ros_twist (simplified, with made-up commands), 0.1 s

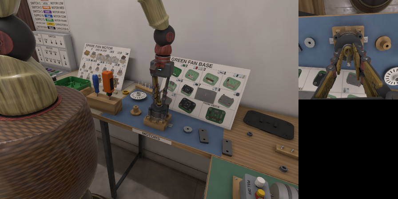R 383 -330 134, 0 0 -100, 11 99 0, 24. Base. Camera -242 -489 484, 83 28 -48, 33 -94 3

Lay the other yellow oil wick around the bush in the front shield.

twist: {linear: {x: 0.000, y: 0.000, z: -0.026}, angular: {x: 0.00, y: 0.00, z: 0.00}}
gripper: {position: 0.024}
cmd_vel: {linear: {x: 0.000, y: 0.000}, angular: {z: 0.00}}
